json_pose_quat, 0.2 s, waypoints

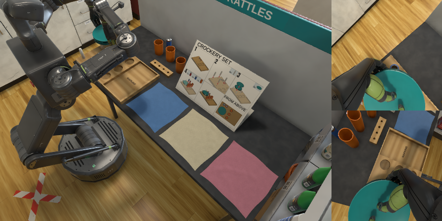R 441 84 975, 20 60 -77, -8 -78 -63, 66, tips 15 6 125, 21 88 125, 4 88 125, -13 88 121, -28 91 108. L 451 193 976, 8 -64 -76, -7 -77 64, 66, tips 15 -6 125, 21 -88 125, 4 -88 125, -12 -88 122, -28 -90 109. Base. Camera -18 -945 1753, 37 44 -82, 77 -64 0
{"right": {"position": [0.441, 0.084, 0.975], "rotation": [0.327, -0.939, 0.072, -0.083], "gripper": 0.066, "thumb": [0.015, 0.006, 0.125], "index": [0.021, 0.088, 0.125], "middle": [0.004, 0.088, 0.125], "ring": [-0.013, 0.088, 0.121], "little": [-0.028, 0.091, 0.108]}, "left": {"position": [0.451, 0.193, 0.976], "rotation": [0.342, 0.938, -0.020, 0.050], "gripper": 0.066, "thumb": [0.015, -0.006, 0.125], "index": [0.021, -0.088, 0.125], "middle": [0.004, -0.088, 0.125], "ring": [-0.012, -0.088, 0.122], "little": [-0.028, -0.090, 0.109]}, "base": [0.000, 0.000, 0.000]}

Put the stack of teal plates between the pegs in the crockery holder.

{"right": {"position": [0.415, 0.087, 0.975], "rotation": [0.330, -0.939, 0.061, -0.075], "gripper": 0.065, "middle": [0.004, 0.084, 0.125], "ring": [-0.013, 0.087, 0.122], "little": [-0.027, 0.088, 0.109]}, "left": {"position": [0.424, 0.195, 0.977], "rotation": [0.342, 0.938, -0.012, 0.049], "index": [0.021, -0.087, 0.125], "middle": [0.004, -0.087, 0.125], "ring": [-0.012, -0.084, 0.122], "little": [-0.027, -0.089, 0.110]}}
